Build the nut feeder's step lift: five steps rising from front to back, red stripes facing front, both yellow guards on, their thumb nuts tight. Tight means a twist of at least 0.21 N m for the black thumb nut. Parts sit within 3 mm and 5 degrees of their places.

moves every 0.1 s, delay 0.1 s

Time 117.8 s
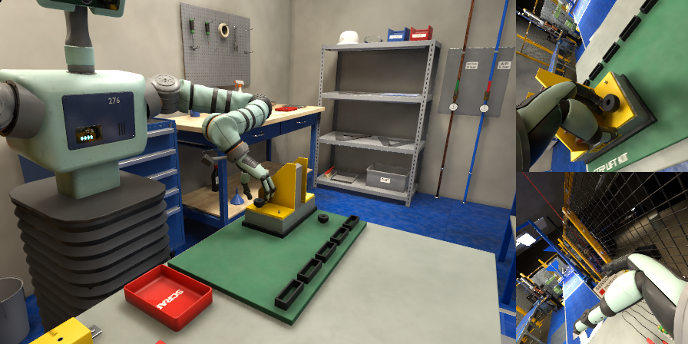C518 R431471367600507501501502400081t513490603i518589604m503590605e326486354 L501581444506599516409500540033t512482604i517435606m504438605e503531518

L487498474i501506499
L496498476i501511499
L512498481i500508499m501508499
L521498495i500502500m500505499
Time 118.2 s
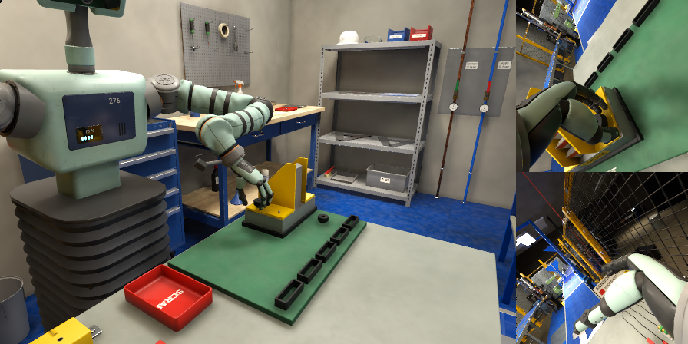C518 R430471366600507501501502400081t513490603i518589604m503590605e326486354 L500581434506599516408499540033t512483604i518439605m503436605e503532507

L516499512i500499500m500501500
L511499523
L510500527
L502500525t493494500
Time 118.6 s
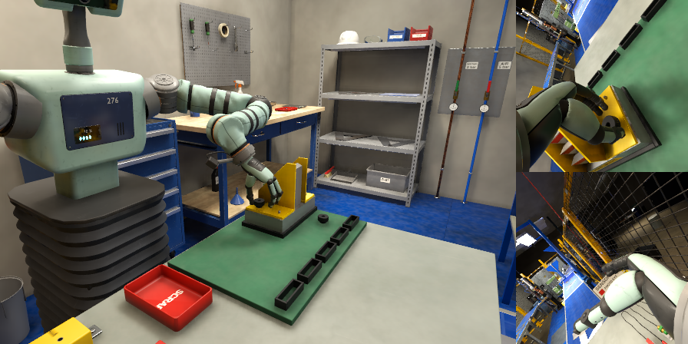C518 R430471366600507501501502400081t513490603i518589604m503590605e325486354 L506581438506599516409499541038t518489605i518439605m503439605e503532512

L484499519t494492499
L477499506t499497500
L483499490t501500500
L488498479t501501500
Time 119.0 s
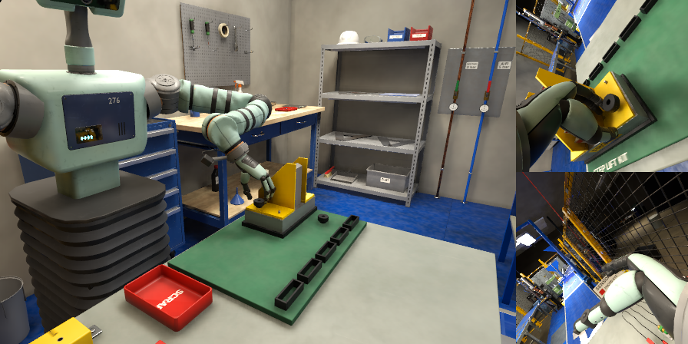C518 R431471367600507501501502400081t513490603i518589604m503590605e326486354 L501581444506599516409500540032t511482604i517436605m504438605e503531518

L487498474
L495498476i501511500
L512498481i501508500m501508499
L521498494i500502500e498508502
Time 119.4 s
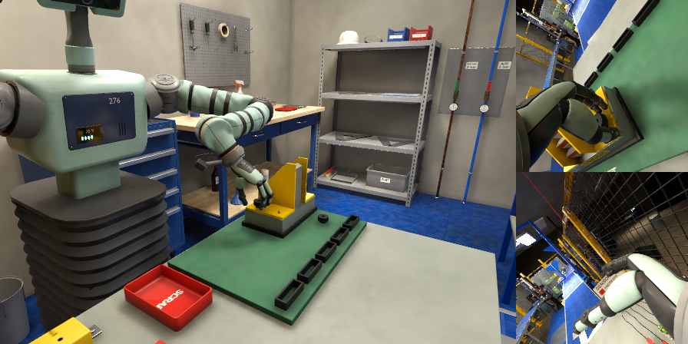C518 R431471366600508501501502400081t513490603i518589604m503590605e326486354 L499581435506599516408499540034t512483604i517438605m503434606e503532507

L516500512i500499500m500501500e499505516
L511500523
L511499527i500498500
L510500522t493495500
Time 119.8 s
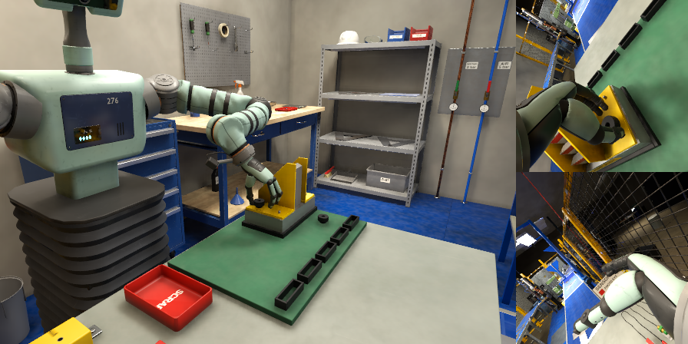C518 R430471366600507501501502400081t513490603i518589604m503590605e325486354 L506581438506599516409499541038t518490605i518439605m503439605e503533512

L505500511t494492500
Lt499497500
Lt500499500m499499500
hold
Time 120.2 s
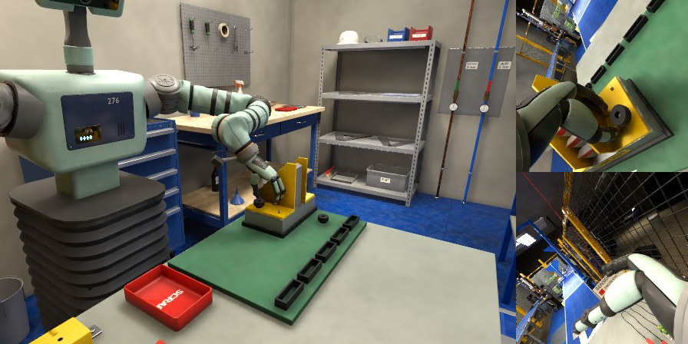C518 R430471366600507501501502400081t513490603i518589604m503590605e326486354 L508581442506599516409499541031t511482605i518438605m504439605e502532518

L494499506t501501500m499498500
L482499512
L478499507m498500500
L483499492
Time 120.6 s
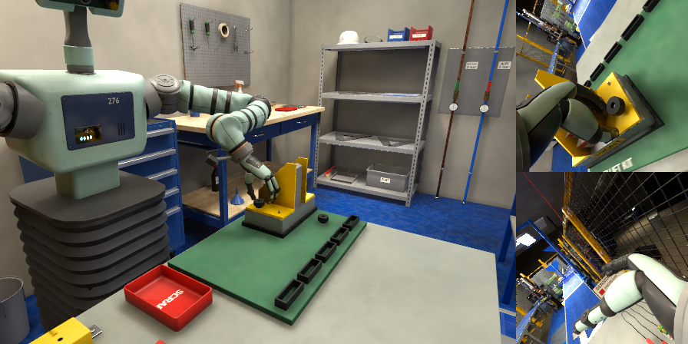C518 R430471366600507501501502400081t513490603i518589604m503590605e326486354 L503581445506599516409499541033t512483605i518438605m504437605e502532519

L488499480
L488498475i501504500m501501500
L497498476i501510499
L513498481i501509499m502506499
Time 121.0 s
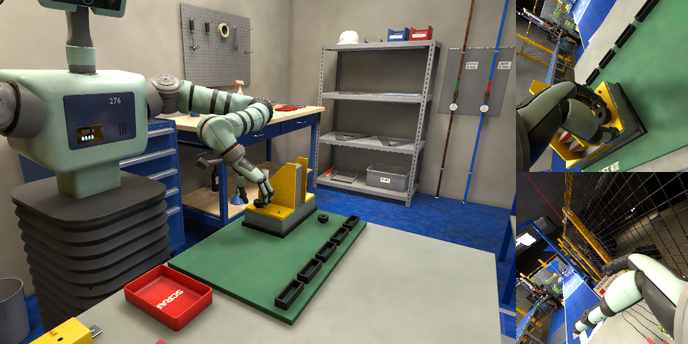C518 R431471367600508501501502400081t513490603i518589604m503590605e326486354 L500581437506599516408499540036t513483605i517436606m502433606e503533510

L521498494i501502500
L516499512i500499500
L511499523
L511500527
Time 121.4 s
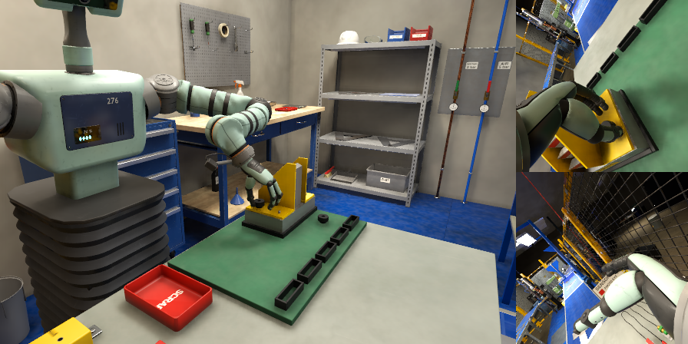C518 R430471366600507501501502400081t513490603i518589604m503590605e325486354 L505581435506599516409499540033t518485605i518440605m503439605e503533510

L503500526t492493499
L485500519t494491499
L477499507500500500500t498497500m499500500
L482498492t500499500
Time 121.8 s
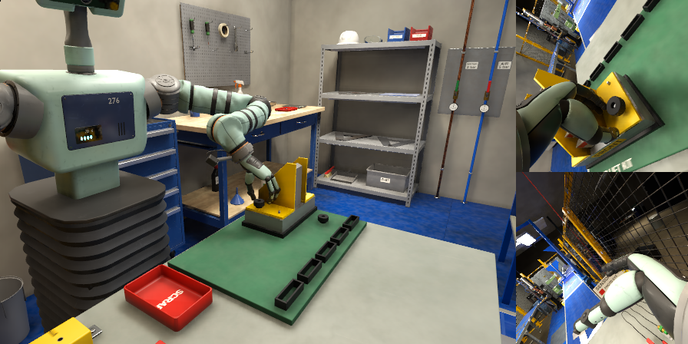C518 R431471366600508501501502400081t513490603i518589604m503590605e325486354 L503581444506599515409499541032t512483604i517439605m504438605e502532519

L488498481t501501500
L488499475i501504500
L496499476i501509500
L513498480i501508500m501506499
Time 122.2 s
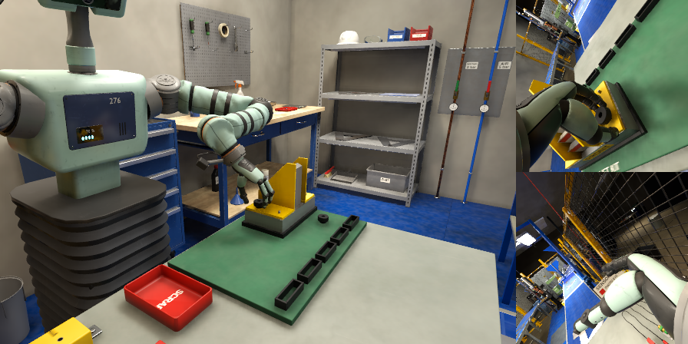C518 R431471367600508501501501400081t513490603i518589604m503590605e326486354 L500581438506599515408499540037t512483604i517433605m502433606e503533510

L521498494i501502500m501505499
L516499512i501500500m500501500
L511499523
L511499527i500499500
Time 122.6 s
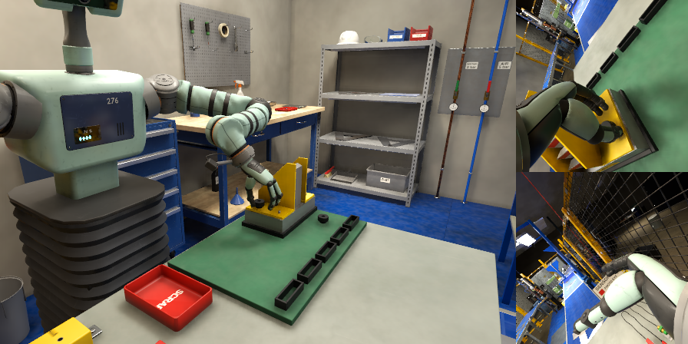C518 R430471366600507501501502400081t513490603i518589604m503590605e325486354 L505581435505599516409499541033t518485604i518440605m503439605e503533510

L503500526t493493500
L485500519t494491500
L477500507t498497500
L482499492t500499500
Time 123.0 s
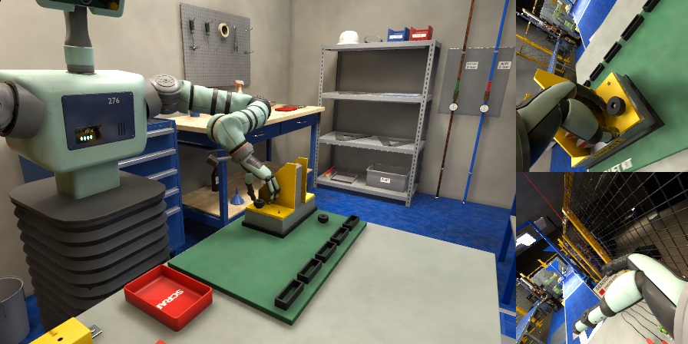C518 R431471366600508501501502400081t513490603i518589604m503590605e325486354 L503581444506599515409499541032t512483605i518439605m504438606e502532519

L488498481t501501500
L488498475
L496498476i501509499
L513498480i500508499
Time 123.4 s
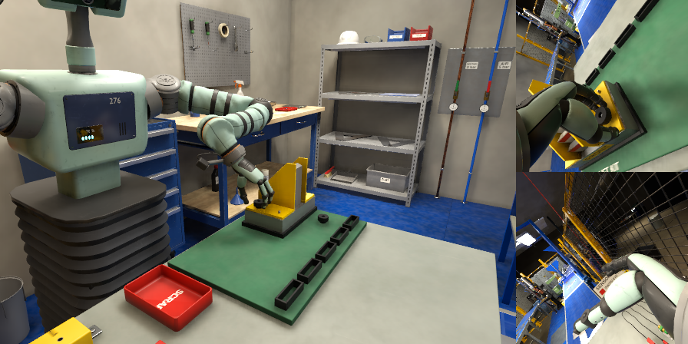C518 R431471367600508501501501400081t513490603i518589604m503590605e326486354 L500581438506599515408499540037t512483605i518433606m502433606e503533510

L521498494i500502500m501505499
L516499512i500499500m501501500
L511499523
L511500527
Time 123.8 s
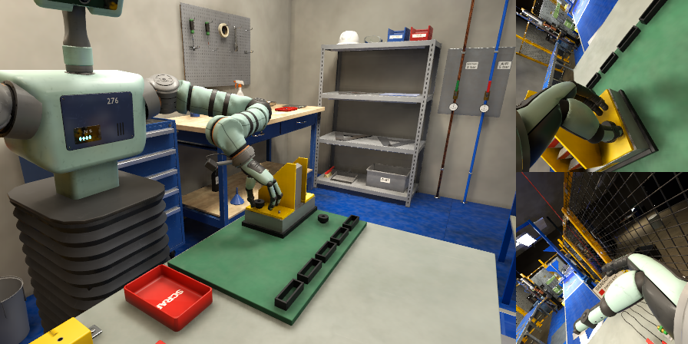C518 R430471366600507501501502400081t513490603i518589604m503590605e325486354 L506581436506599515409499541035t520487605i518439605m504439605e503534510

L503501526t492493499
L485500519t493491499
L477499507t498497499
L482498491
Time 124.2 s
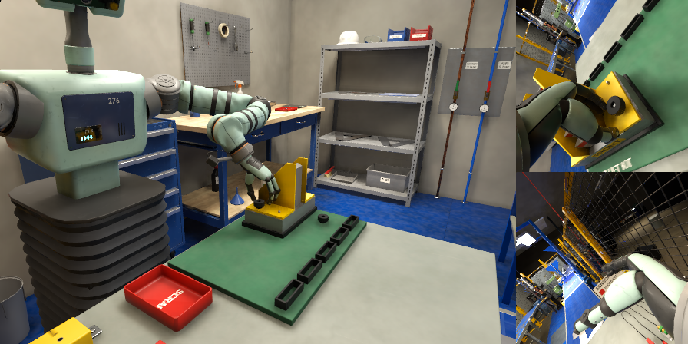C518 R431471366600508501501502400081t513490603i518589604m503590605e325486354 L504582445506599515409499541032t512483604i518438605m505438606e502532519

L488498480t501501500m499500499
L488498475i501504500
L496498477i501509500m500501500
L513498481i501508499m501506499
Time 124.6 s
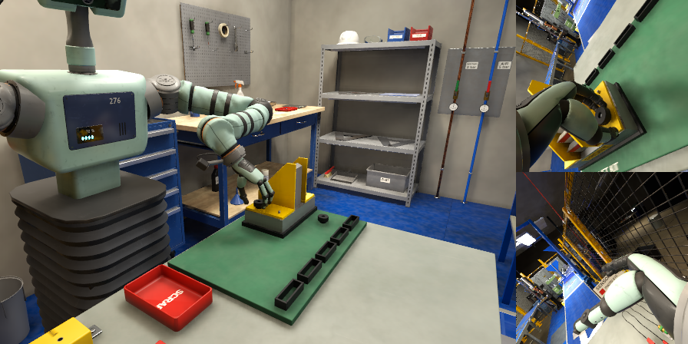C518 R431471367600508501501502400081t513490603i518589604m503590605e326486354 L500582437506599516408499540036t512483604i517436606m502433606e503533510

L521498494i500502500m501505500
L516499512i500499500m500501500
L511499523
L511499527
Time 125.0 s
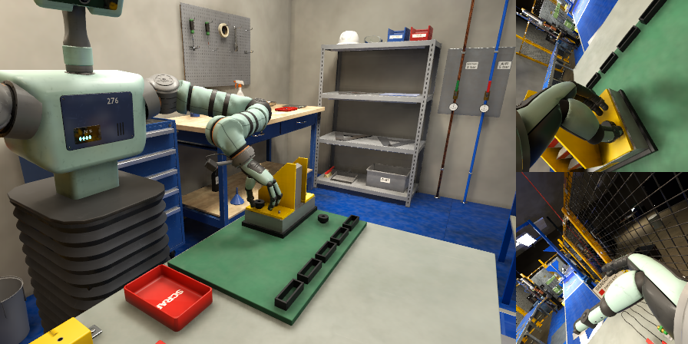C518 R430471366600507501501502400081t513490603i518589604m503590605e325486354 L506581436506599515409499541035t520487605i518439605m504439605e503534510

L505500519500496499500t493494500
L491500500500489500500t493491500
L484500491501484500500t498496500
L490498493501482500500t499499500
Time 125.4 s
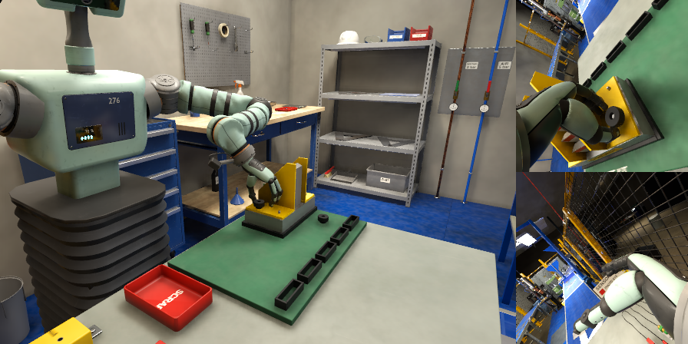C518 R431471367600508501501501400081t513490603i518589604m503590605e326486354 L505582440504599516405499530032t512483605i518438605m504438605e503533513

L497497498500482500500e501493481
L499498501500482500500t501501500
L500498502500486500500
hold
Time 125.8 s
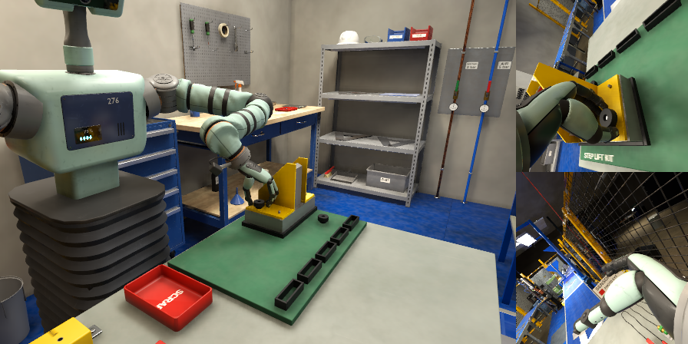C518 R430471366600507501501502400081t513490603i518589604m503590605e326486354 L503582439500599517400499506031t512483605i518438605m503438605e503529504

L500499501500499500500
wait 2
L499498501
Lt500497500i500503500m500503500
L499499500t500495500i500505500m500505500
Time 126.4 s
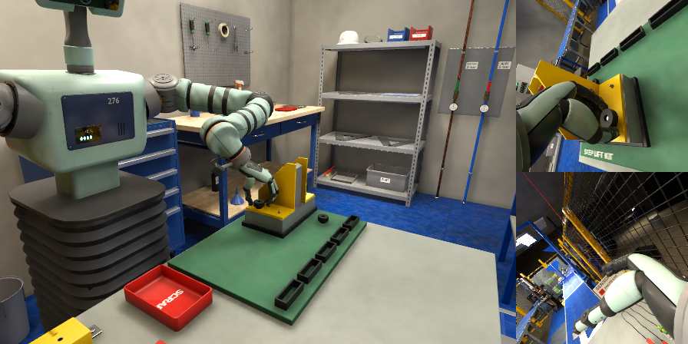C518 R430471366600507501501502400081t513490603i518589604m503590605e326486354 L503582439499599517400499500032t513483605i518438605m503438605e503528502

L498499500500501499500t500495500i500505500m500505500
Lt500500499i500505500m500505500
Lt500501500i500501500m500505500
Lm500505500
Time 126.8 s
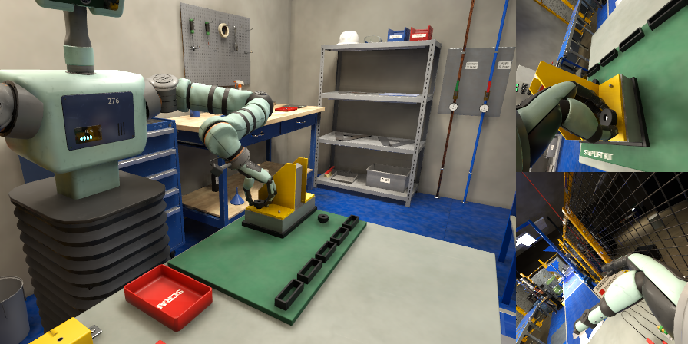C518 R430471366600507501501502400081t513490603i518589604m503590605e326486354 L503582439500599517400500501024t512481604i518443606m503444605e503528502

Lm500506500
Lt501493499i500506499m500502499
Lt502483496i500512497m500505497
Lt503475491i499517494m500507495
Lt502478493i499515495
Lt503478493i499517495m501508497
Lt504476491i499519493m501509497
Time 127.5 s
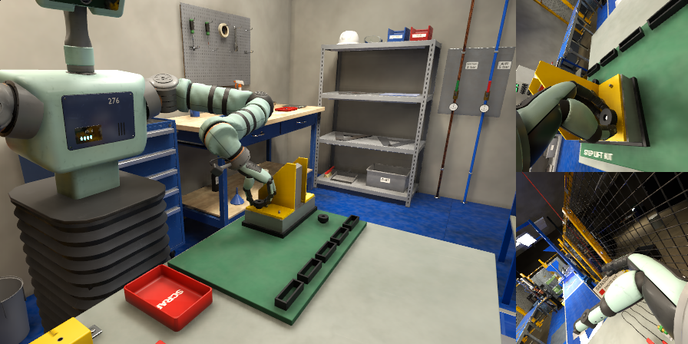C518 R430471366600507501501502400081t513490603i518589604m503590605e326486354 L503582439500599517400500501019t511478604i518445606m503448605e503528502

Lt504478493i499517495m501508498
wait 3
Lt504475491i499518493m500509496
Lt505472489i499520491
Lt504478493i498516494m500507497
L499498500499502500500t505475491i498518493m501508496
L499498500499513500500t505472489i497520492m501509496
L498499501500525500500t504478492i499516494m501506497
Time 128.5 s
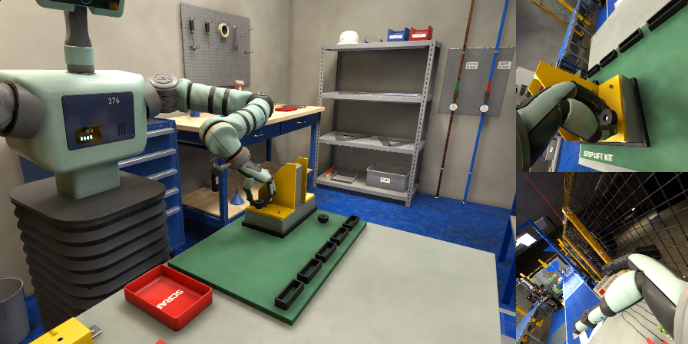C518 R430471366600507501501502400081t513490603i518589604m503590605e326486354 L503582439501599516400500505019t512479604i519445605m503449605e503528503

L498499501500531500500t504475491i498518493m501507497
L499498501500532500500t501477492m501506497
L499499501500532499500t500475490i499521492m501507497
L499499501499532499500t498472489i501523491m501507497
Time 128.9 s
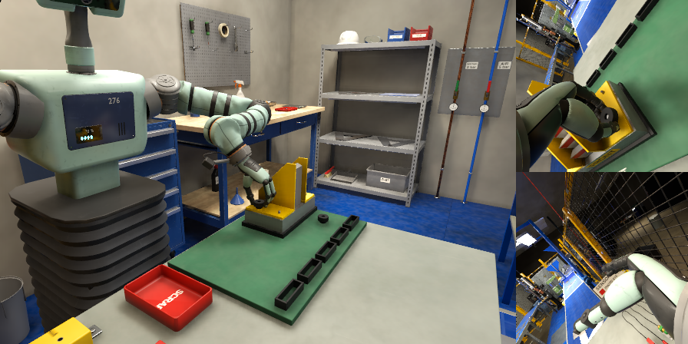C518 R430471367600507502501502400081t513490603i518589604m503590605e326486354 L504582439508599515413500549018t517478604i516444605m503450605e502535514

L499498500499532500500t497471488i502524491
L499498500500530500500t496471488i501524490
L498498500500519500500t495471488
hold
